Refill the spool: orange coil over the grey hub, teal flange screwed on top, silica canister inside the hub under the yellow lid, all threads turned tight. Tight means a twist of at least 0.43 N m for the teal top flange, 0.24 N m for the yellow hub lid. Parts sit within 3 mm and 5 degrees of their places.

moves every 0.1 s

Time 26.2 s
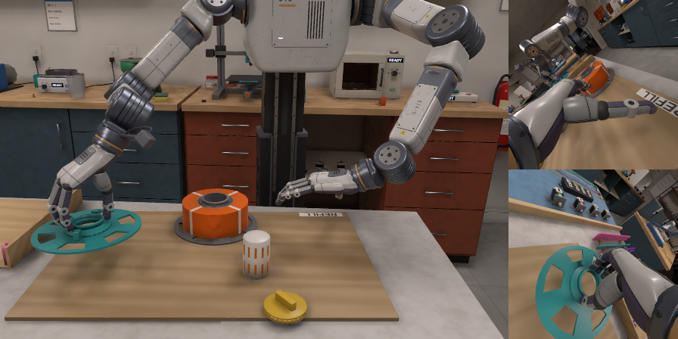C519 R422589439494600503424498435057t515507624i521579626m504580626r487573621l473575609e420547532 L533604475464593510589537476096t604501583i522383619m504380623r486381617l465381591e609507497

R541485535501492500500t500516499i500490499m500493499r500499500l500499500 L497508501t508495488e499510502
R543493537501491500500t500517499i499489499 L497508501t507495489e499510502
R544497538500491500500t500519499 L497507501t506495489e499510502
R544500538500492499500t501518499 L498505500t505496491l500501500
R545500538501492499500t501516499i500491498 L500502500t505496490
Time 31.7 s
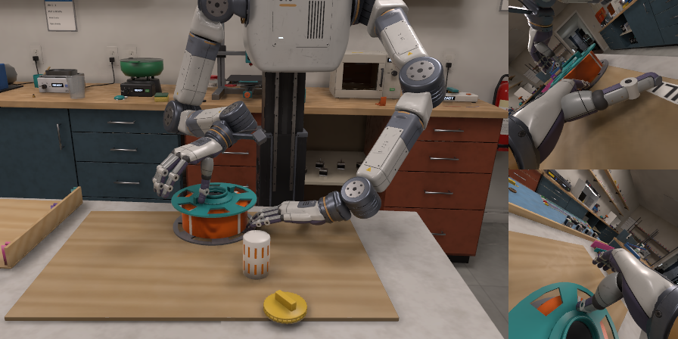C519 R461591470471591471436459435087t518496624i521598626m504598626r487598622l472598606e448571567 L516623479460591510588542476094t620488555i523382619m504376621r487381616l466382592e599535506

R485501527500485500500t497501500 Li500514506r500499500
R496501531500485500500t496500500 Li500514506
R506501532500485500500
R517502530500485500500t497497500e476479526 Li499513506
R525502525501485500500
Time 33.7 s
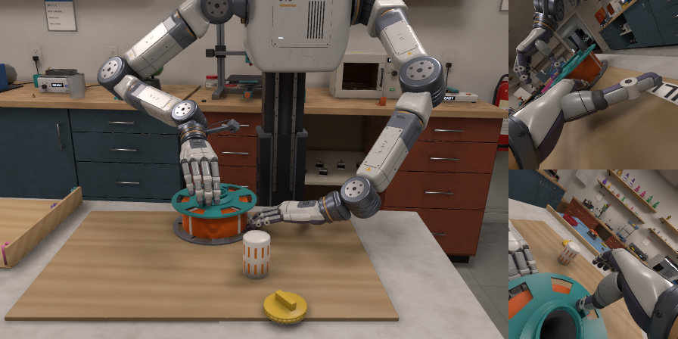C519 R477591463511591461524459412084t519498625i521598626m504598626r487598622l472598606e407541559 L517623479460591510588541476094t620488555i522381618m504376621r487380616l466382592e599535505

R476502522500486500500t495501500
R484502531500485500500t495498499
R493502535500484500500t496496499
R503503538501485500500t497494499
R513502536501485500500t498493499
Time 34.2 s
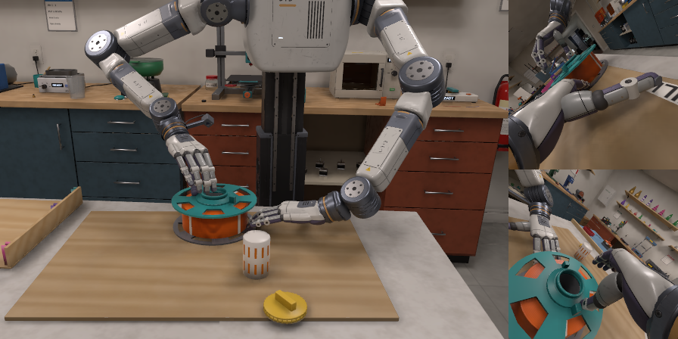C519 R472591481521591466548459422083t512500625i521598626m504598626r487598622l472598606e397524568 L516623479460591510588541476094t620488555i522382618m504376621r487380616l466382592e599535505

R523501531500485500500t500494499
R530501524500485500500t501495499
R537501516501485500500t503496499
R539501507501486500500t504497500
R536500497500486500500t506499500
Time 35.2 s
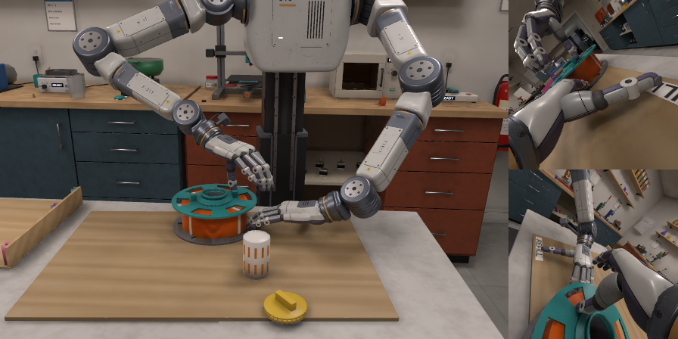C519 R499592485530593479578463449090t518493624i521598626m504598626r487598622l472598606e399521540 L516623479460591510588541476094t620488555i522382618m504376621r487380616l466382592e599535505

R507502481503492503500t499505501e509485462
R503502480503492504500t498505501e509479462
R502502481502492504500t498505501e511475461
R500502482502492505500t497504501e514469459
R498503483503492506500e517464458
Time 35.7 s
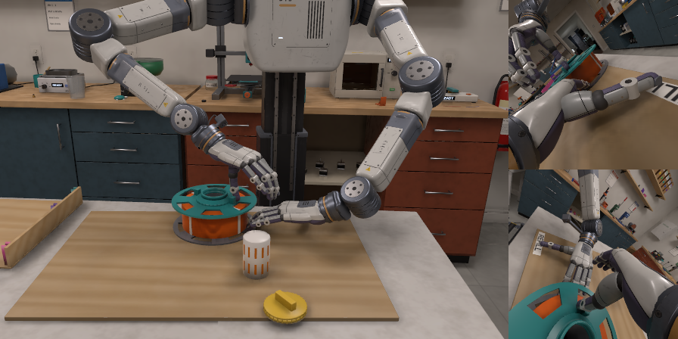C519 R501593477526596488587471459085t518497625i521598626m504598626r487598622l472598606e404511520 L517623479460591510588541476094t620488555i522382618m504376621r487380616l466382592e599535505

R495503484504494508500t496502500
R496504488504496509500t496501500
R497497496503497508500
R498485504t497499500
R492481512501500503500t497498499
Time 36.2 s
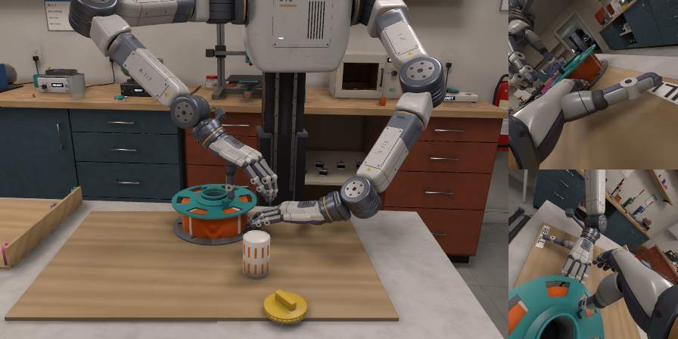C519 R499592473515599494592484464083t514499625i521598626m504598626r487598622l472598606e410496507 L517623479460591511588541476094t620488555i522381618m504376621r487380616l466382592e599535505

R479489519502500505500t500497499
R469498523503500507500e482489523
R466501524503500508500t502498500e479494529
R468501523504500508500e480501532
R473500520503500506500e482502531
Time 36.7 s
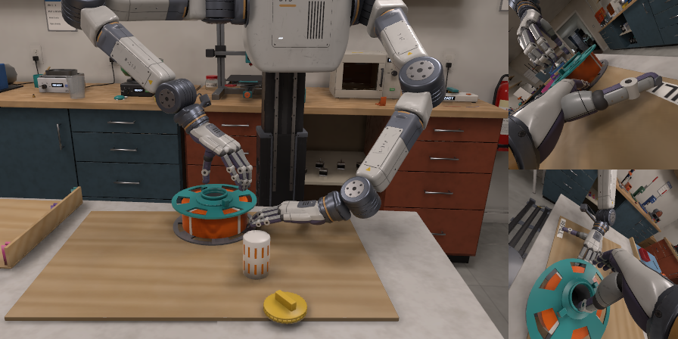C519 R483588486503600499593497463087t515496624i521598626m504598626r487598622l472598606e401492521 L517623479460591510588541476094t620488555i522382618m504376621r487380616l466382592e599535505

R481501514502500504500e487504525
R491502506
Lm500512504
R500501497
hold
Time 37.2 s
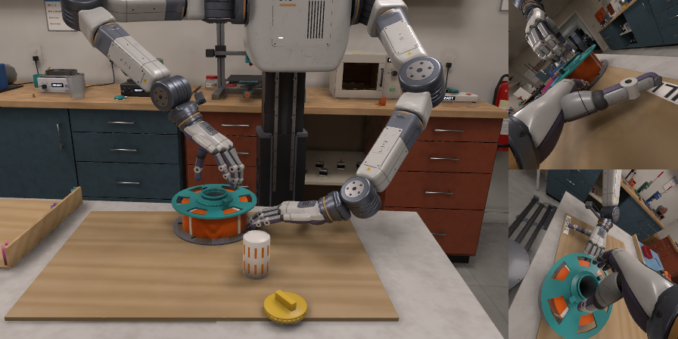C519 R480589489500600500593500463087t515496624i521598626m504598626r487598622l472598606e397493527 L517623479460591510588541476094t620488555i522381618m504376621r487380616l466382592e599535506

hold
R498505500500495500500e501501498
R496511500500491500500e502503496
R497515500500493500500e502508497
R499517499e503511496
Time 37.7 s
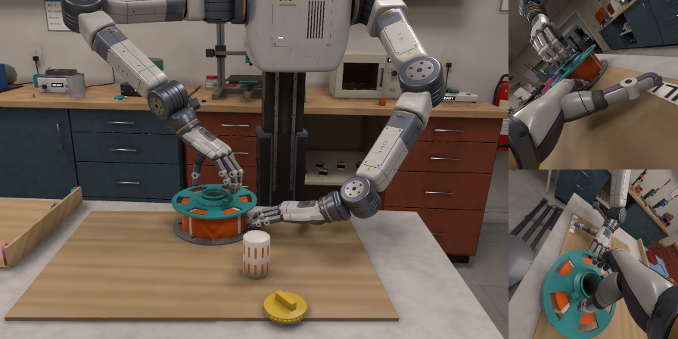C519 R479593490500600500596500472087t515496624i521598626m504598626r487598622l472598606e398494526 L516623479460591510588541476094t620488555i522381618m504376621r487380616l466382592e599535506

R500515499501502500500e502511498
R501512499501507500500e501510500 Lm499511504
R502506499500513500500e497514510
R503502499500519500500e494517517
R501501498500523500500
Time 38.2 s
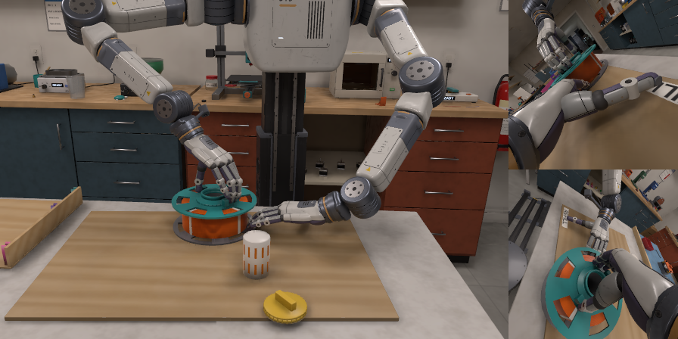C519 R479597490500600500588500452087t513496624i521598626m504598626r487598622l472598606e397501529 L517623479460591510588541476094t620488555i522381618m504376620r487380616l466382592e599535505

R502501498500527500500
R503500497500530500500
R503500496500533500500t502500500
R503500495500535500500t503500500
R503500494500535500500t504501500
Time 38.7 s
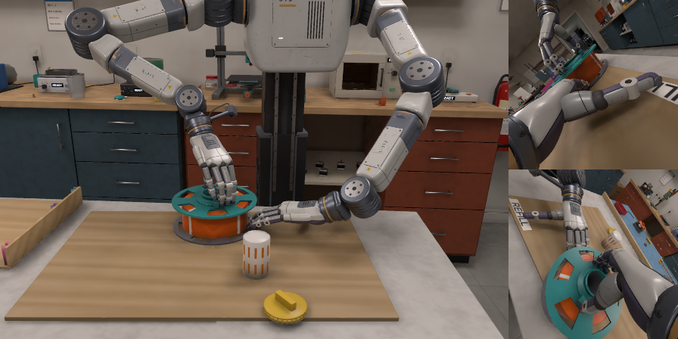C519 R481597489500600501550501413088t511494624i521598626m504598626r490599622l472598606e397510533 L517623479460591510588541476094t620488555i521381618m503376620r487380616l466382592e599535505

R502500494500535500500r498498500 Li500511505m500511504
R500500494499530500500t506503501m500499500
R500500495500525500500t507504502
R500500496500520500500t506505502r496500499e509512490
R499500496500518500500
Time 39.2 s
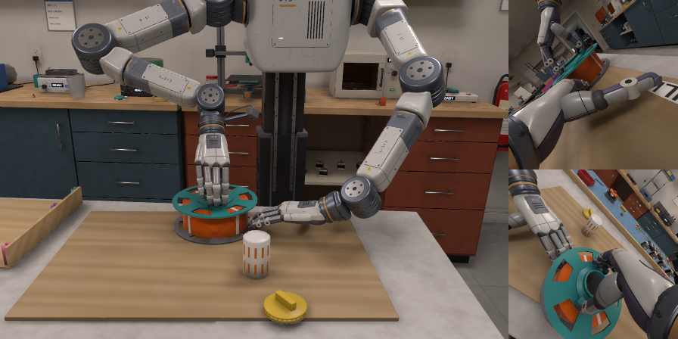C519 R481597487500600500511500401090t512493624i521598626m504597626r490598621l472598606e402519530 L517623478460591510588541476094t620488555i521382618m503376620r487380616l466382592e599535505

R499500496500513500500t505506502r496500500
R499500496500507501500t504511502i500497501m500498500r497501500
R498500497t504517503i500494501m500497500 Lm500511504
Rt505521503i500492501m500496500r497501500
Rt506518503i500495501
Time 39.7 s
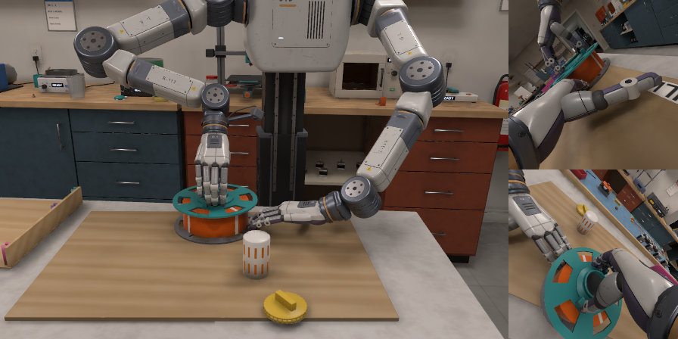C519 R482597487500600500502500400083t509495624i521592627m504595626r491598621l472598606e403521528 L517623478460591510588541476094t620488555i520382618m502376620r487380616l466382592e599535505

R498501497500494500500t506514502i500499500m500499500
R498500498500485500500t506508501i500502499r496493500l500495502
R498499499500481500500t506505501m500501500r497499500l500498501
R499496499499482500500t503503500m499500500r498495500l500495502
R500488499499488500500t501502500m500499500r500499500 L502507502
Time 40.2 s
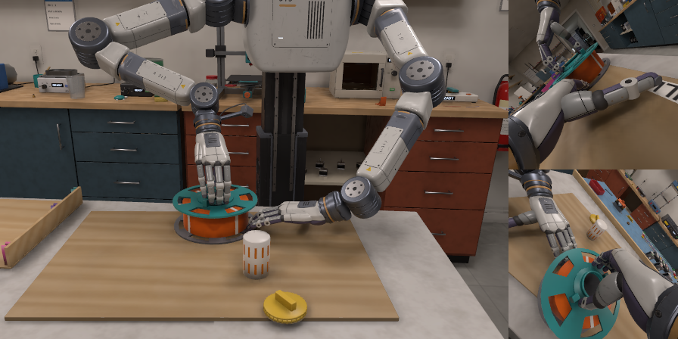C519 R481595487500600499527499404076t515503625i521593626m504594626r487593621l472594608e400516531 L517623478460591510588541476094t620488555i520382618m502376620r487380616l466382592e599535505

R502478496499494500500t500494499i500505500m500503500r500503500l500503499 L502503502i502510505
R508471484496497499500r500505500 L502500502
R514469470493497499500 L503497501m500509503
R521474457489496498500l500502499 L510494499i502507503
R524481448487495498500e515508476 L519491497i502504502
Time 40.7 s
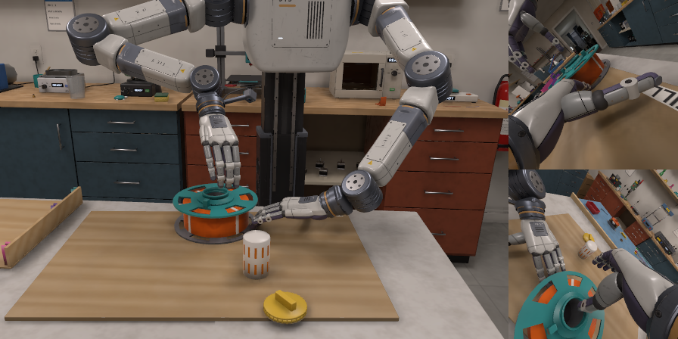C519 R487582473502599488533488407086t515496624i521598626m504597626r487598621l472598606e400513528 L519620478463592510589538476085t620488555i522391623m502385624r487380616l466382592e602532504

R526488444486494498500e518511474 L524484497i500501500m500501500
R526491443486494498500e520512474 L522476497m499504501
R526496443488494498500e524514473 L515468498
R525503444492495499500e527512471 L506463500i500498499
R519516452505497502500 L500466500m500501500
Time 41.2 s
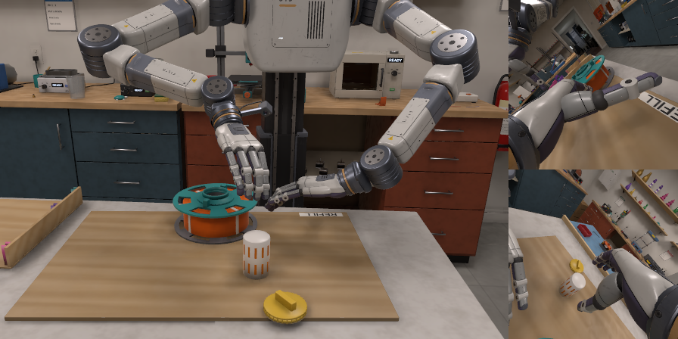C519 R500580443506595471542471414086t515496624i521598626m504597626r487598621l472598605e412519513 L527605478464593509589537476081t620488555i521394624m501389625r487380616l466382592e614520502

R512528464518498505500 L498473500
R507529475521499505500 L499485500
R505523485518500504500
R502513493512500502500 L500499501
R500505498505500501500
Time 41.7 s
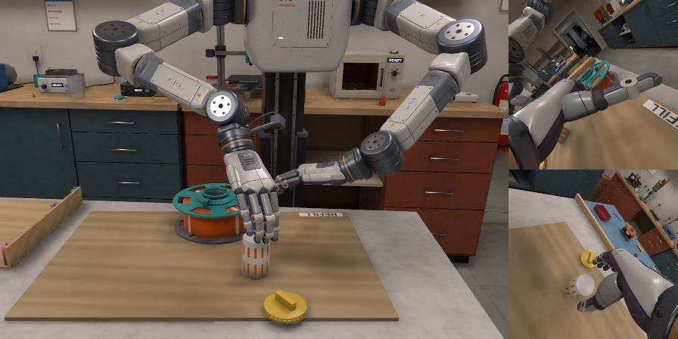C519 R503591434500600500544500410086t515496624i521598626m504597626r487598621l472598605e425516499 L527600477464593510589537476081t620488555i521394624m501390625r487380616l466382592e616514501

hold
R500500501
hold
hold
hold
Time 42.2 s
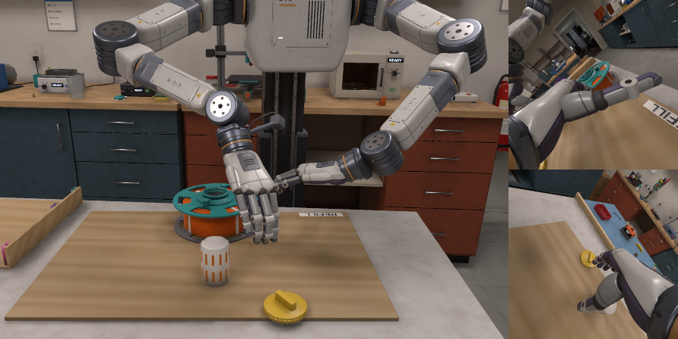C519 R503591434500600500544500410086t515496624i521598626m504597626r487598621l472598605e425516499 L526600478464593510589537476081t620488555i521394624m501390625r487380616l466382592e616514501

hold
hold
R493499498
R486497495
R479498492
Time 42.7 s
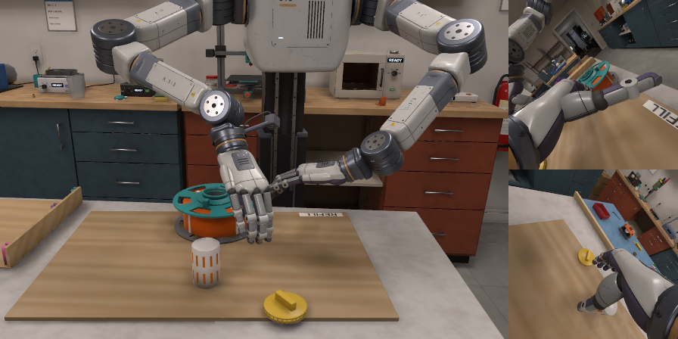C519 R499590433500600500544500410086t515496624i521598626m504597626r487598621l472598605e424515500 L526600478464593510589537476081t620488555i521394624m501390625r487380616l466382592e616514501

R477500491
R479502492e493493503
R484503494
R492502497
L500500500
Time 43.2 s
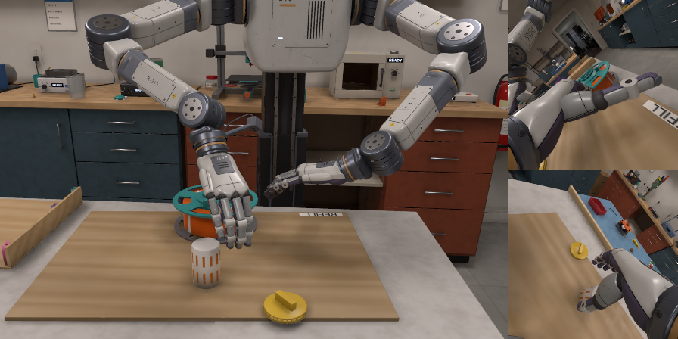C519 R491591430500600500544500410086t515496624i521598626m504597626r487598621l472598605e420513501 L526600478464593510589537476081t620488555i521394624m501390625r487380616l466382592e616514501

hold
hold
R494499497
R486497495
R479497493
R476498493
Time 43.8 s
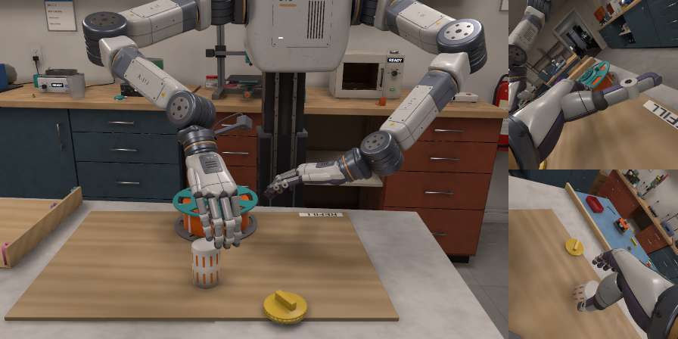C519 R485590428500600500544500410086t515496624i521598626m504597626r487598621l472598605e419512503 L526600478464593510589537476081t620488555i521394624m501390625r487380616l466382592e616514501

R479501493
R483503494
hold
R497501499
hold
hold
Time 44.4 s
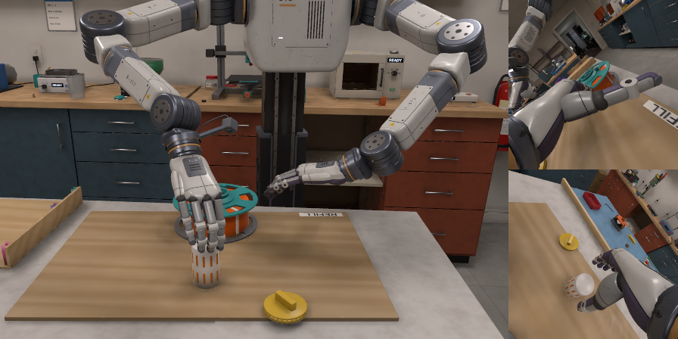C519 R479591426500600500544500410086t515496624i521598626m504597626r487598621l472598605e417511504 L526600478464593510589537476081t620488555i521394624m501390625r487380616l466382592e616514501

R500507501t500506500i500490500m500490500r500494500l500493503
R499513501
R499516501t500506500m500495500r500494500l500493503
R500513500t500505500m500498500r500495500
R501509500i500501500
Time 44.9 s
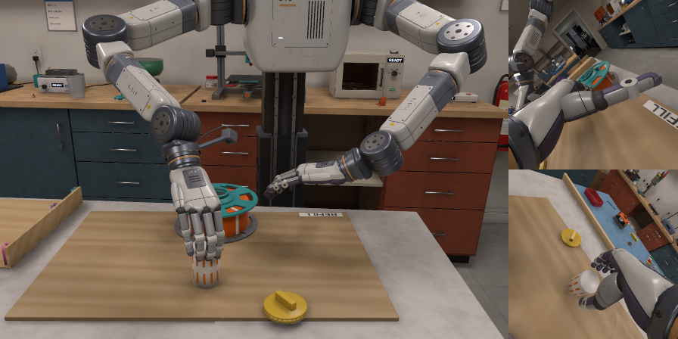C519 R479597427500600500544500410069t515504624i521588626m504589626r487589621l472590609e418513504 L526600478464593510589537476081t620488555i521394624m501390625r487380616l466382592e616514501

R501503500t500509501i500497500m500496500
Rt500503501i500500499m500499500
Rt500509500i500496500m500498500
Rt499503500i500496500m500494500r500494500l500496500
Rt500508499i500489500m500489500r500488500l500489500
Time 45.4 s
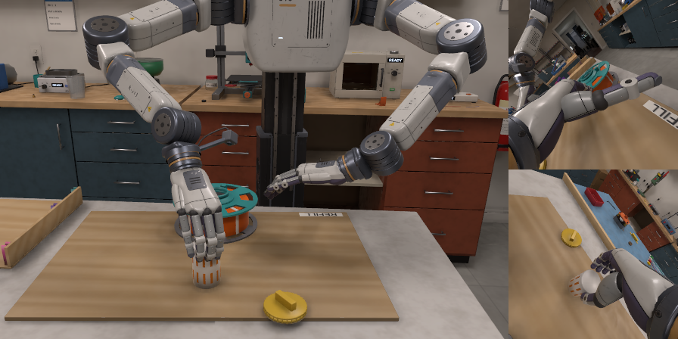C519 R479597427500600500544500410055t515513625i521583626m504583626r487585621l472586610e418514504 L526600478464593510589537476081t620488555i521394624m501390625r487380616l466382592e616514501

Rt500501500i500497500m500498500r500491500l500492500
Rt500502500i500497500m500496500r500497500l500498500
Rt500502500i500498500r500495500l500495500
Rt500509499i500494499m500495499r500498500l500497500
Rt501516497i500491498m500495498r500495500l500495500
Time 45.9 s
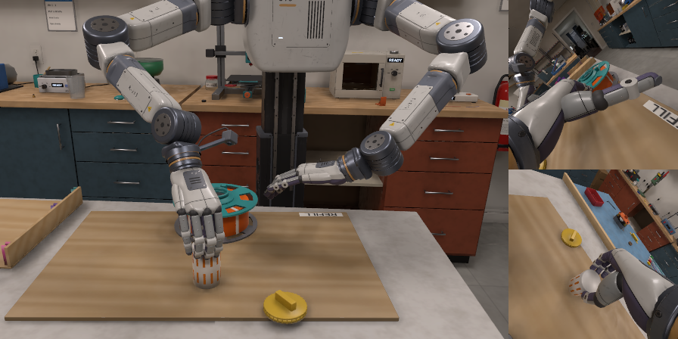C519 R479597427500600500544500410047t515516625i521578625m504578626r487575621l472577609e418514504 L526600478464593510589537476081t620488555i521393624m501390625r487380616l466382592e616514501

Rt501516497i500491499
Rt501517497i500490499m500493499r500496500l500496500
R500498500i500489499r500497500
R500495500
R500486500t500515498
